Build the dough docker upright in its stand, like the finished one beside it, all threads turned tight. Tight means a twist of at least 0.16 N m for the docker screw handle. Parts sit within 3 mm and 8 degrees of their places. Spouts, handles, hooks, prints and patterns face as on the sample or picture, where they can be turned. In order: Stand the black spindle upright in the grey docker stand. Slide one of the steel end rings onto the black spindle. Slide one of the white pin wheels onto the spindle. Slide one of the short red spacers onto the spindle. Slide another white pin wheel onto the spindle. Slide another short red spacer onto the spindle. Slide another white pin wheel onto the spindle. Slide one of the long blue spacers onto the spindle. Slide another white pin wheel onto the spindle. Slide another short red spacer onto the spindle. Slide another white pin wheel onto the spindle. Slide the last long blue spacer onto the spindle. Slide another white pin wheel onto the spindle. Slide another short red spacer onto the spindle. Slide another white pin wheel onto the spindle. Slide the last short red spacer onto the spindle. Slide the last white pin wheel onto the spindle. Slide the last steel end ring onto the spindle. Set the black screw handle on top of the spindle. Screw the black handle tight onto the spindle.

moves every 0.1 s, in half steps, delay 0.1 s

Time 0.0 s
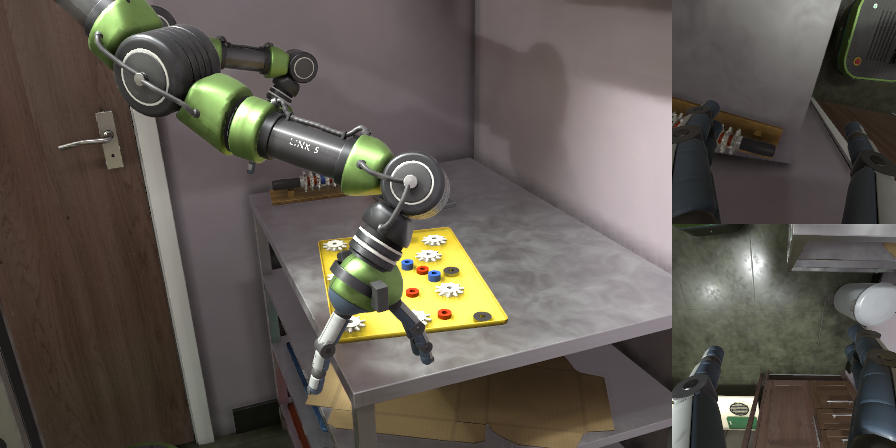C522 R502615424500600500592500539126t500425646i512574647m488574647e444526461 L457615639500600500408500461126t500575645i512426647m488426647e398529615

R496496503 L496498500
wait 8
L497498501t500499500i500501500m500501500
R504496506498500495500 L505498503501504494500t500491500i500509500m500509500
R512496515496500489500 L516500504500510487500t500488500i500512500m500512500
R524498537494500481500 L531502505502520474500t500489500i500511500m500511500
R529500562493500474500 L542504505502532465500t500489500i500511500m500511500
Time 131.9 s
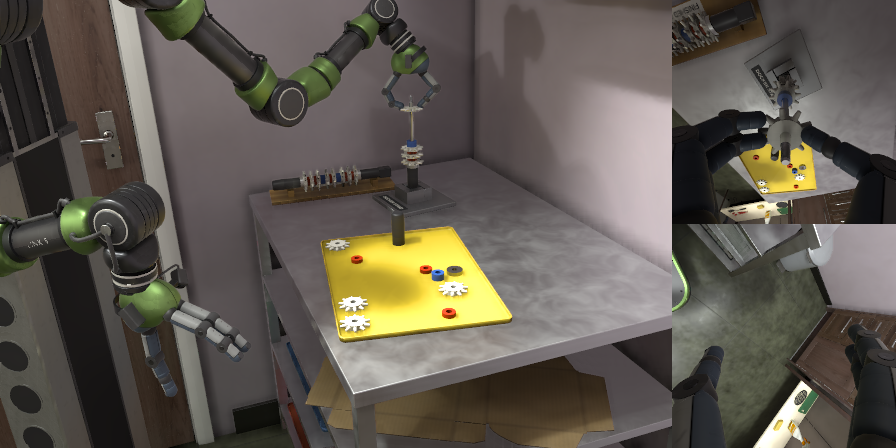C522 R444625443554582482578443475126t500425646i512574647m488574647e346582474 L539592651497599487598500481031t500525629i512475630m488477631e463571608

L496562500459500506500
L496564498468500506500
L496564498479500503500
L497564496t500494498m500505497
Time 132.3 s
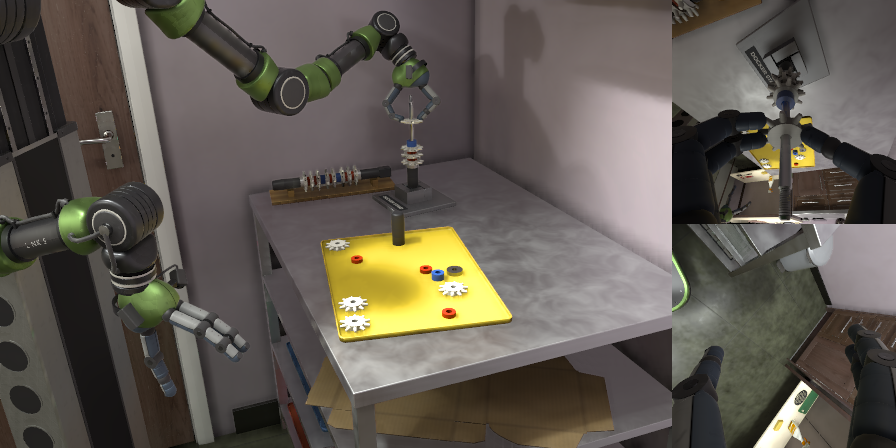C522 R443625443554582482578443474126t500425646i512574647m488574647e346582474 L539601651494594466598499481031t500524628i512475629m488476631e464566615

L497558496
L497550496
L497536496t500498499i500503500m500502498
Lt500504501i500497501m500496500
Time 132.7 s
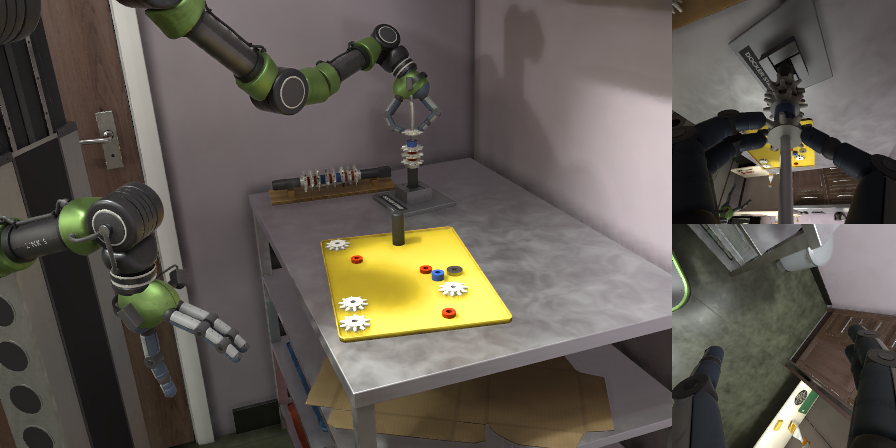C522 R443625443554582482578443474126t500425646i512574647m488574647e346582474 L539607651494593464598498481031t500524628i512475629m488476631e463566615

Lt500508502i500493501m500492500
Lt500509502i500493501m500492500
L499500497499500502500t500508501i500494501
Lt500506500i500497500
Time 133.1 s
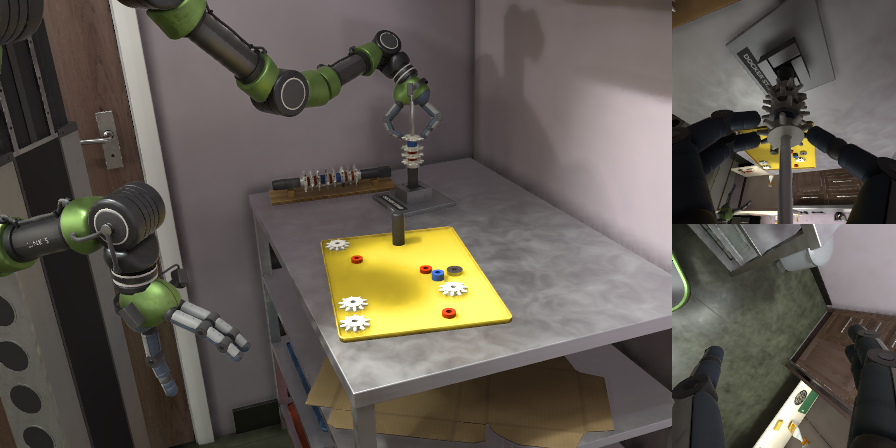C522 R444625443554582482578443475126t500425646i512574647m488574647e346582474 L539610650493593463598499481047t500533630i512469631m488469631e463567614

Lt500501500i500499500
Lt500499500
hold
hold
L496496498
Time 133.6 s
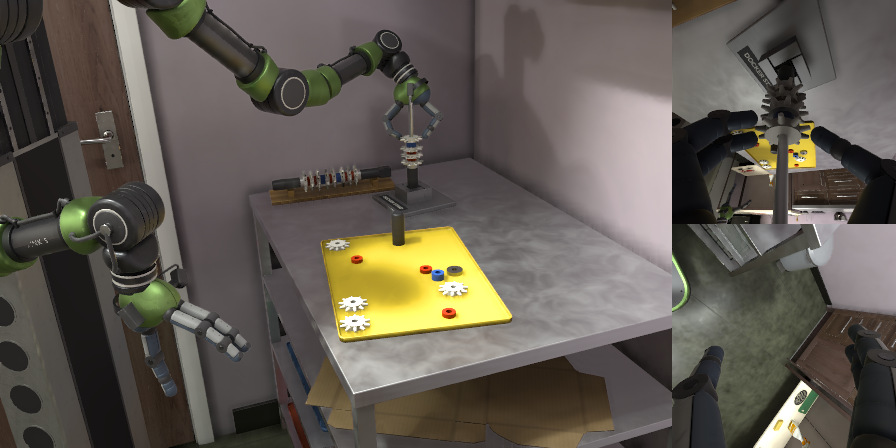C522 R444625443554582482578443475126t500425646i512574647m488574647e346582474 L539610650493593463598500481049t500534630i512468631m488468630e463566614

hold
hold
hold
hold
L497486501
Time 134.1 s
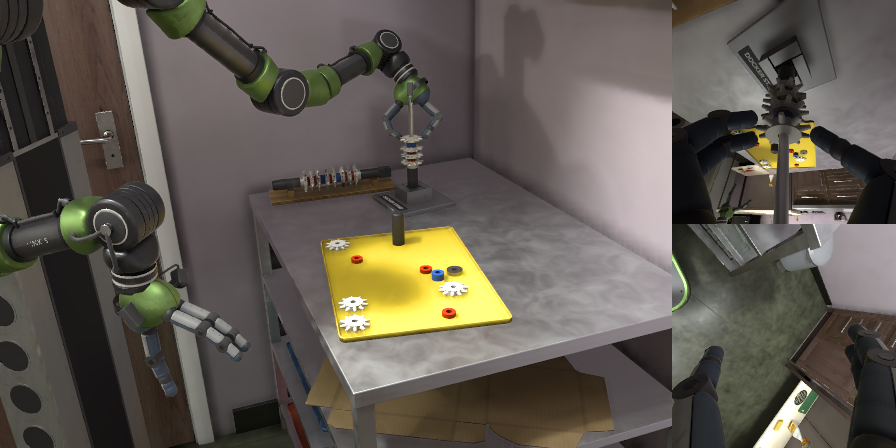C522 R444625443554582482578443475126t500425646i512574647m488574647e346582474 L539609650493593463598500481049t500534630i512468631m488468630e463566614

L500476504t500495500i500505500m500505500
L504466524
L508464547t500495500i500505500m500505500
L510466561t500495500i500505500m500505500
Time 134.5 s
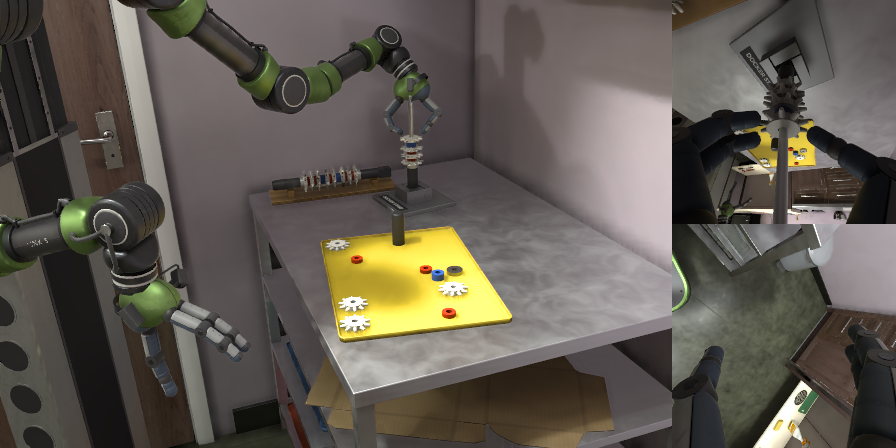C522 R444625443554582482578443475126t500425646i512574647m488574647e346582474 L539606652493593463598500481041t500530630i512471631m488471630e464565615

L510472561t500495500i500505500m500505500
L505478538t500498499i500501500m500501500
L499482511503500499500t500496498i500503499m500503499
L492484471504500496500t500499500i500501500m500501500
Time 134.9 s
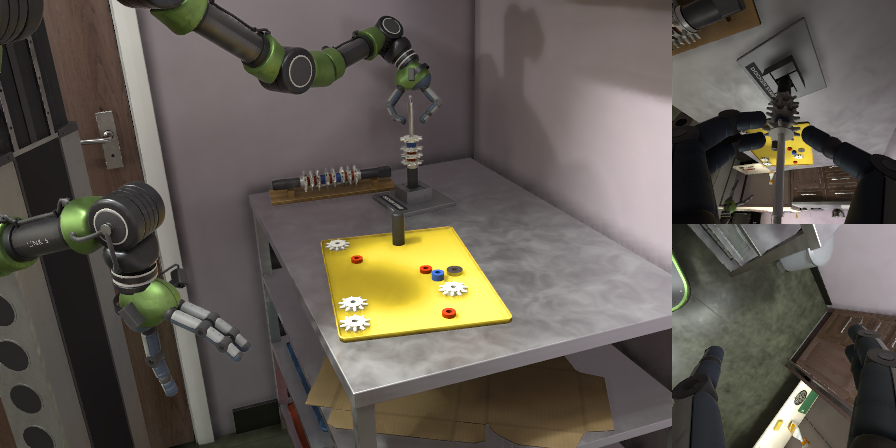C522 R444625443554582482578443475126t500425646i512574647m488574647e346582474 L541602661493592463598500481033t500525629i512475631m488475630e467556622

L489482436507502495500t500496499i500503499m500503499
L492484400507502495500t500501501i500500501m500499501
L499486377510502494500t500500501i500501501m500501501
L511496362510504494500t500501501m500500501
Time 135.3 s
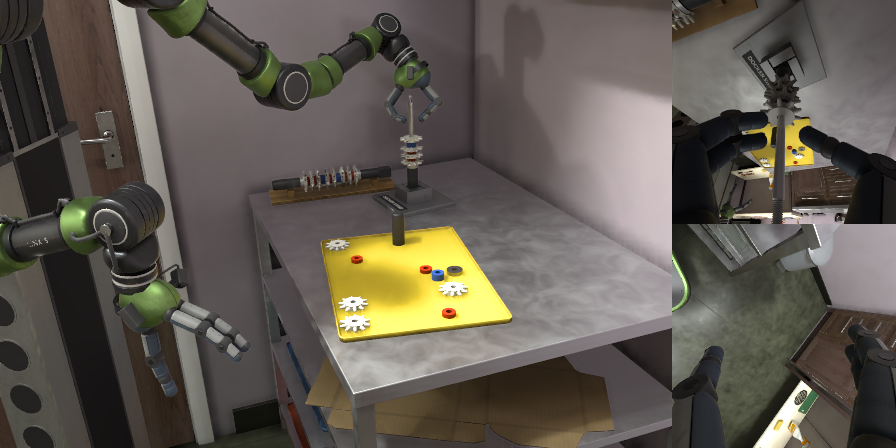C522 R444625443554582482578443474126t500425646i512574647m488574647e346582474 L540600648496594467598498480030t500524629i512477631m488476631e464567613

L520504358511504492500
L526516359510504494500
L531524359509504491500
L530532361509504491500
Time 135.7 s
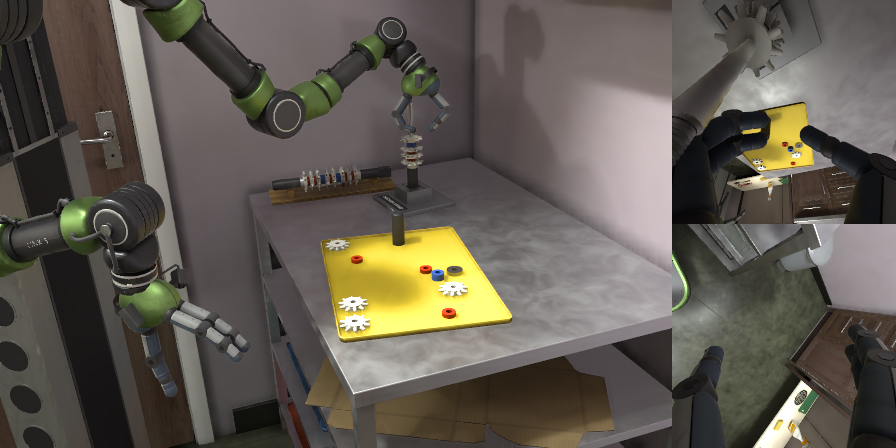C522 R444625443554582482578443475126t500425646i512574647m488574647e346582474 L544602626499596473597495478029t500524630i512477631m488477631e461577599

L525538361509502491500
L517544363511502492500
L510548364511502492500
L503554365511504492500
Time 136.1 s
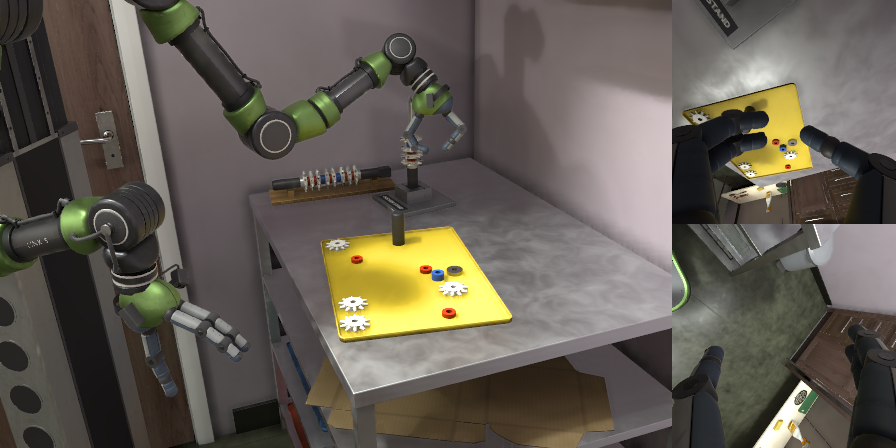C522 R444625443554582482578443475126t500425646i512574647m488574647e346582473 L548609604503598479597492476029t500524630i512477631m488477631e456583586

L493558367511504492500
L485564369511504492500
L476568374511504492500
L470570377509504491500
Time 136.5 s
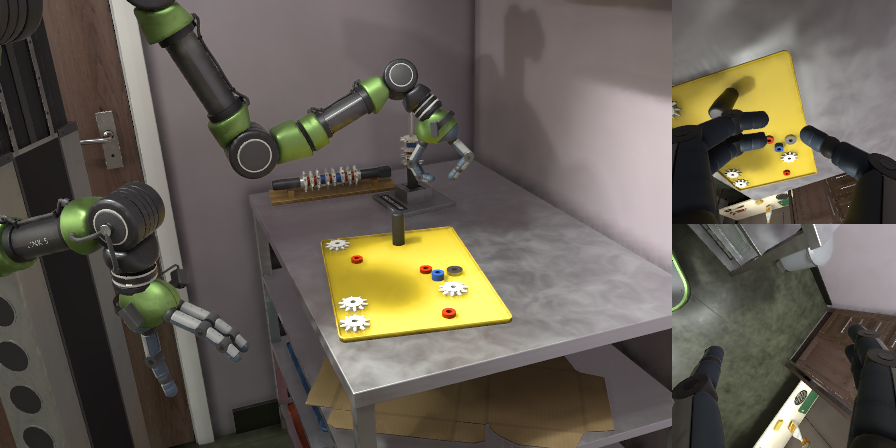C522 R444625443554582482578443475126t500425646i512574647m488574647e346582474 L547619583506599485596490473029t500524630i512477631m488477631e447589576

L464574381509504491500
L457578385511502492500
L454582392511502492500
L452580400511502492500
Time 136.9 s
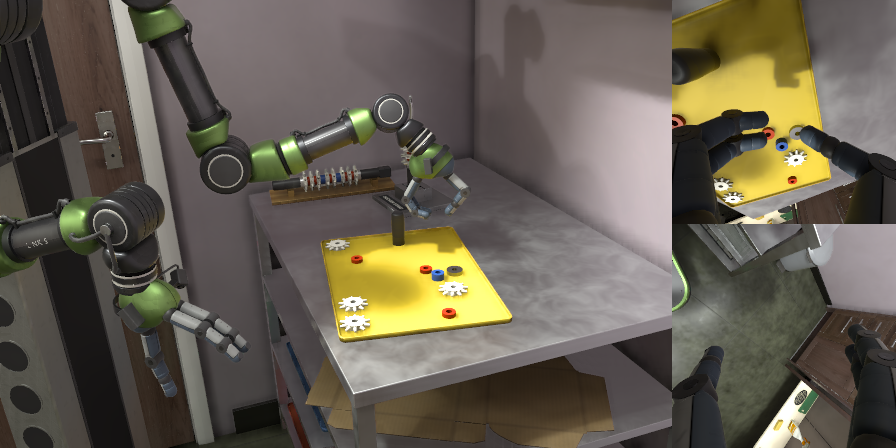C522 R444625443554582482578443474126t500425646i512574647m488574647e346582474 L542631565510599491595488471029t500524630i512477631m488477631e434593569

L455574412508504493500
L463558432505504494500
L472542453504502496500
L485524472
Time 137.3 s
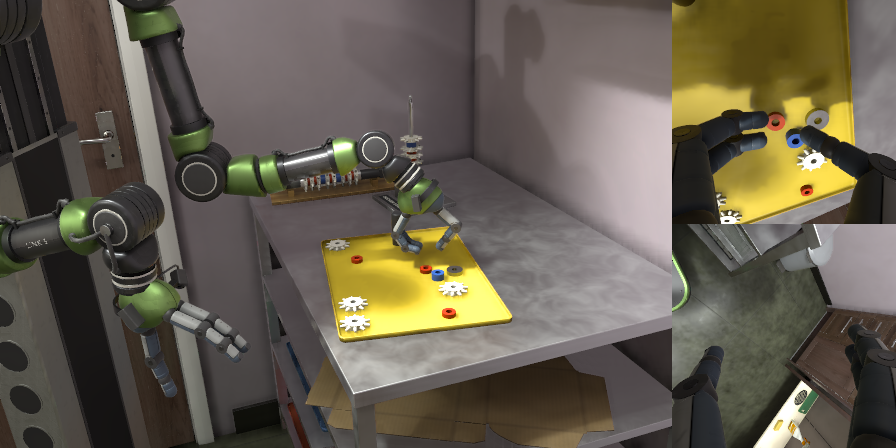C522 R444625443554582482578443474126t500425646i512574647m488574647e346582473 L536641553513599495594486469029t500524630i512477631m488477631e427594567

hold
hold
hold
hold
L497508501
